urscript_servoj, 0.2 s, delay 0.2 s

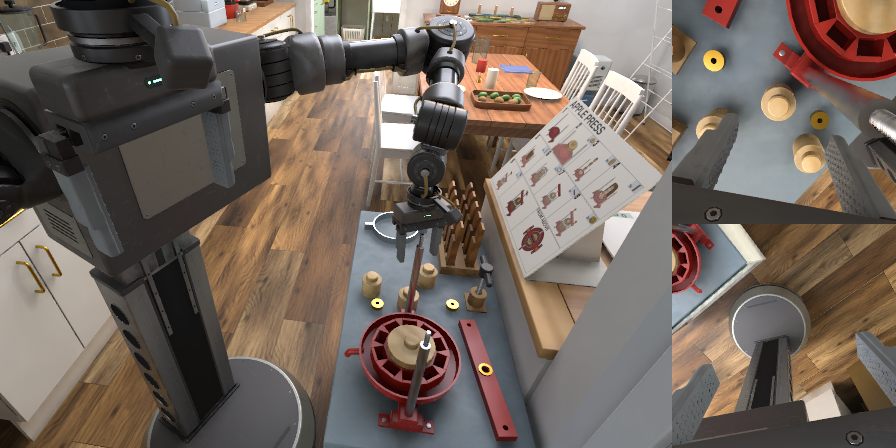R joints 143 31 -89 125 -84 53 -172, 341 -183 1316, 0 0 -100, 0 -100 0, 110. L joints 99 49 -118 127 -64 -11 -57, 422 302 946, 8 -7 -99, -65 -76 0, 69. Torso joints 800. Base. Camera 607 -345 1502, -42 68 -60, 85 53 1
servoj([2.5000, 0.5352, -1.5576, 2.1877, -1.4670, 0.9301, -2.9998]) # right
rq_move(0) # right
servoj([1.7354, 0.8620, -2.0641, 2.2164, -1.1217, -0.1905, -0.9940]) # left
rq_move(94) # left
set_torso([0.800])
set_base([0.000, 0.000, 0.0000])

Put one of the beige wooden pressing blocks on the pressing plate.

servoj([2.4961, 0.5365, -1.5563, 2.1941, -1.4629, 0.9266, -2.9929]) # right
servoj([1.4907, 0.8564, -2.1074, 2.0589, -0.9306, -0.3701, -1.1424]) # left
set_torso([0.802])
set_base([0.000, 0.000, 0.0003])
